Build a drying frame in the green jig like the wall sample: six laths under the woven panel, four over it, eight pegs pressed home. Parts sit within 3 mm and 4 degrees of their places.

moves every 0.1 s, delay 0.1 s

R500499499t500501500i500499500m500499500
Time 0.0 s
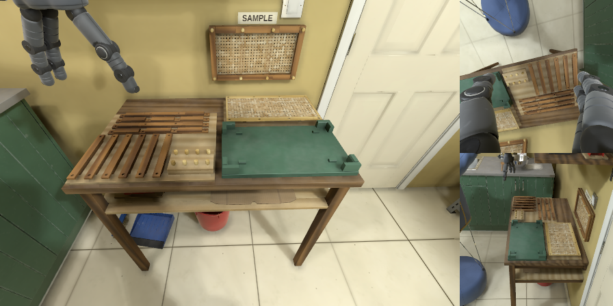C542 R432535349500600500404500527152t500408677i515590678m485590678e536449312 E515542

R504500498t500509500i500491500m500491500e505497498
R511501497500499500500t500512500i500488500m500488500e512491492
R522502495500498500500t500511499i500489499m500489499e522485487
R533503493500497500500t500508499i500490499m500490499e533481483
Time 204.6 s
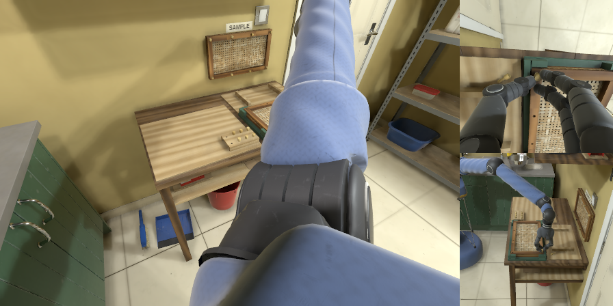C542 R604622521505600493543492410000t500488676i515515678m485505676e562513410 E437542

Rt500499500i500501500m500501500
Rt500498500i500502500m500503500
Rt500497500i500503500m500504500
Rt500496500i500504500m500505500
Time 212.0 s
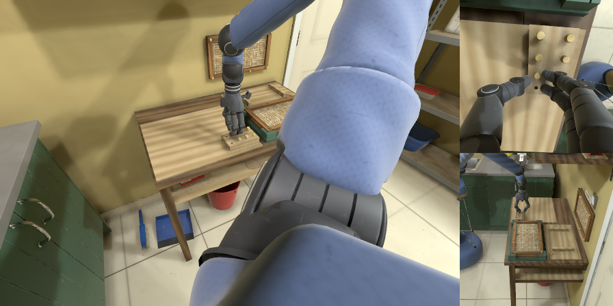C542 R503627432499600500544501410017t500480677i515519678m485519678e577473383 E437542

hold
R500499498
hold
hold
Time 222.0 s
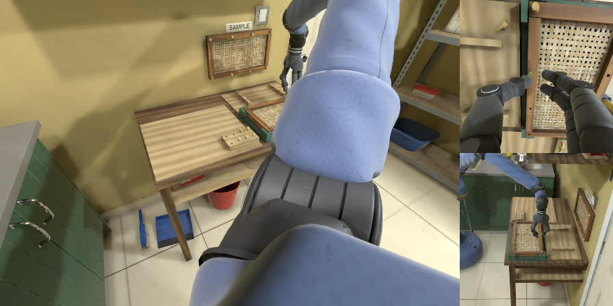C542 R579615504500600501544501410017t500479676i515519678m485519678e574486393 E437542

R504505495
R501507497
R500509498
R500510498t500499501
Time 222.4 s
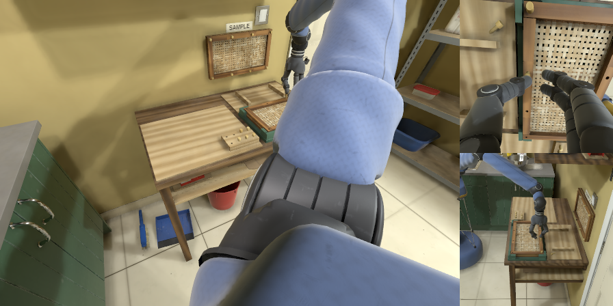C542 R580617503500600501544501410016t500480676i515519678m485519678e575486393 E437542

R500510498
R500512497
R500513497t500497502
hold
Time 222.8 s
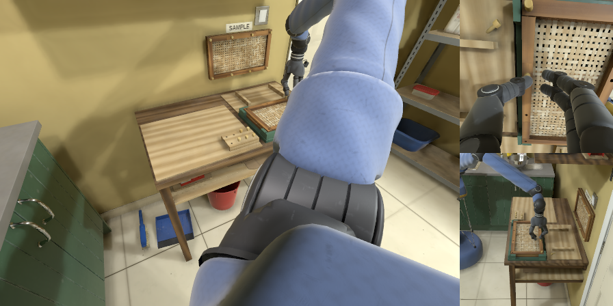C542 R580620504500600501544501410015t500481676i515519678m485519678e576488394 E437542

Rt500497502
Rt500496502
Rt500496502
R499501497
R498496496t500496502
R494488492t500496502
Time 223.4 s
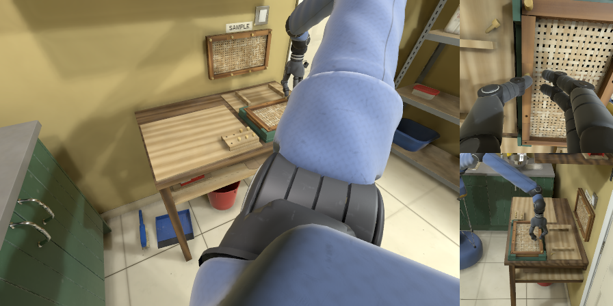C542 R580621503500600501544501410016t500480677i515519678m485519678e576488394 E437542

R488481485
R481479476t500501499
R474484467
R469491462t500502499
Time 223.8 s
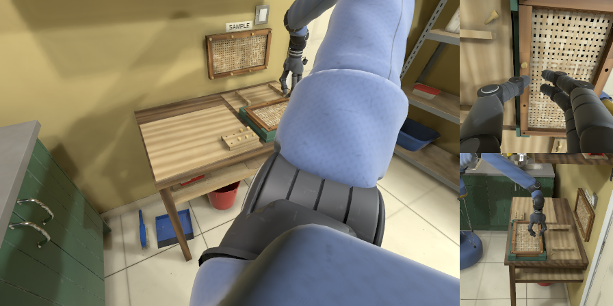C542 R575615497500600501544501410019t500477678i515519678m485519678e577481389 E437542

R467496460e512490487
R466498460e512492488
R466499460e508493489
R466499458e506493490
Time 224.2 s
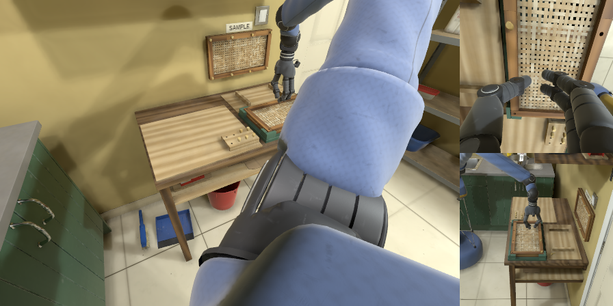C542 R559614479500600501544501410017t500479677i515519678m485519678e583472378 E437542

R466498459499500501500e506494491
R466498459
R466499459
R466499459
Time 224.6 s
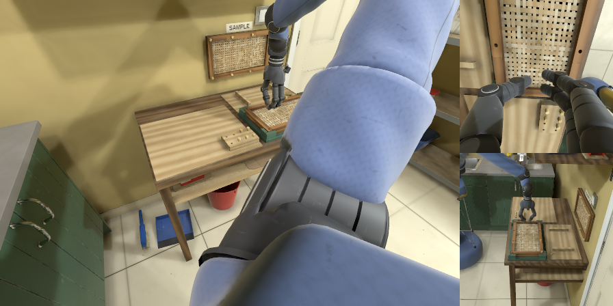C542 R544613462500600501544501410017t500479677i515519678m485519678e586467373 E437542

R466498459
R466498459
R466499459
R466499459
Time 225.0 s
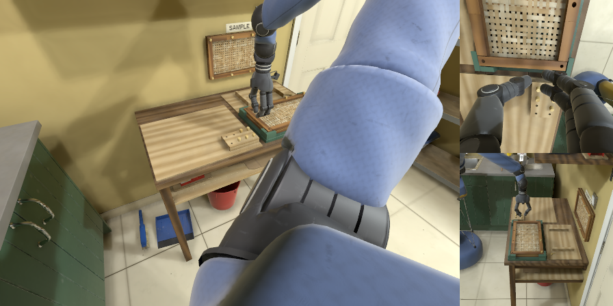C542 R529613445500600501544501410017t500479677i515519678m485519678e587465370 E437542

R466499459
R468502461
R471507464
R477513472
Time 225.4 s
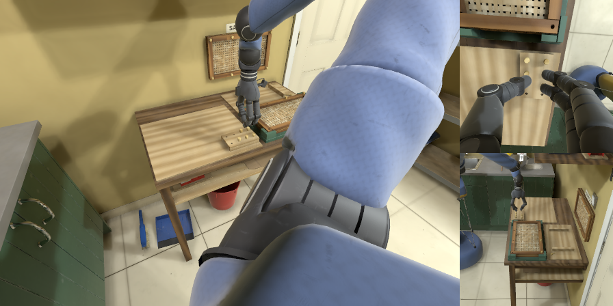C542 R514615428500600501544501410017t500479677i515519678m485519678e586465371 E437542

R485516481
R492514489
R497508495
R500503497
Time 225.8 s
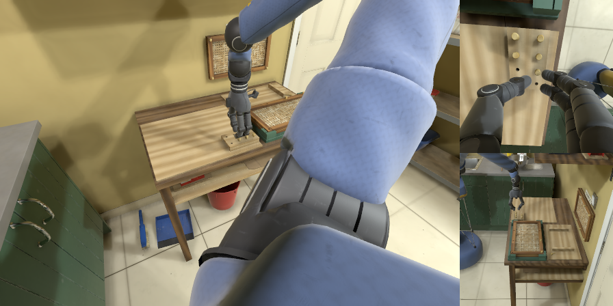C542 R508621421500600500544501410017t500479677i515519678m485519678e585469375 E437542

hold
hold
hold
hold
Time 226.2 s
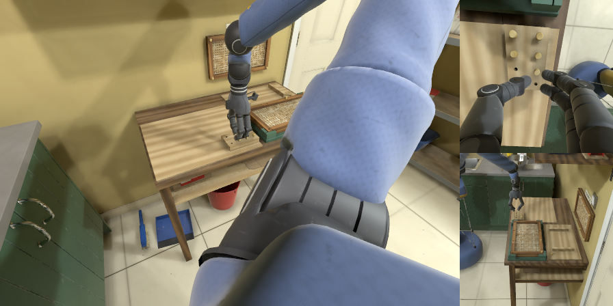C542 R508622421499600500544501410017t500479677i515519678m485519678e585469376 E437542

hold
hold
R500498499
hold
hold
hold
hold
R501499499
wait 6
R500502499
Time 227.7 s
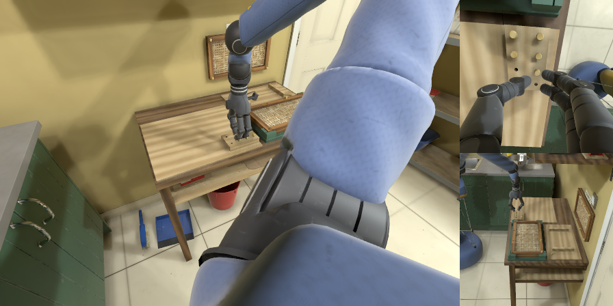C542 R508622421499600500544501410017t500479677i515519678m485519678e585469376 E437542

R500506499e498504505
R500510499
R501511498501500500500
R501509498
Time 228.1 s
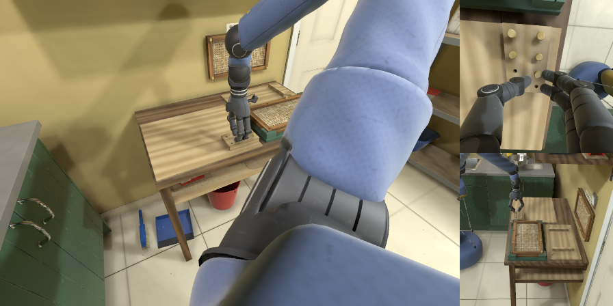C542 R508626421499600501544501410017t500479677i515519678m485519678e584471378 E437542

R500506498
R500502499
hold
hold
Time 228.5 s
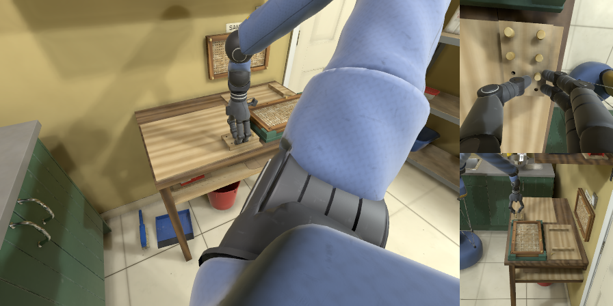C542 R508628421499600501544501410017t500479677i515519678m485519678e584472379 E437542

hold
Rt500506500i500495500m500496500
hold
Rt500506500i500495500m500496500
Rt500506500i500495500m500496500
Rt500501500i500500499m500496501
